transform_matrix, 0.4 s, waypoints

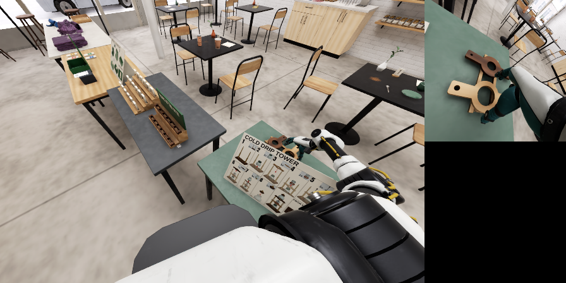R 344 -651 68, 0 0 -100, 100 3 0, 96, tips 15 -12 123, 24 105 124, 7 106 125, -10 40 66, -21 39 59. Base. Camera 62 -32 781, 57 -21 -79, -34 -94 0
matrix: -0.035 0.999 0.002 0.344 0.999 0.035 0.004 -0.651 0.004 0.002 -1.000 0.068; gripper: 0.096; thumb: 0.015 -0.012 0.123; index: 0.024 0.105 0.124; middle: 0.007 0.106 0.125; ring: -0.010 0.040 0.066; little: -0.021 0.039 0.059
base: 0.000 0.000 0.000

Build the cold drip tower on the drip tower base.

matrix: -0.043 0.999 0.000 0.346 0.999 0.043 -0.001 -0.651 -0.001 0.000 -1.000 0.027; index: 0.024 0.106 0.125
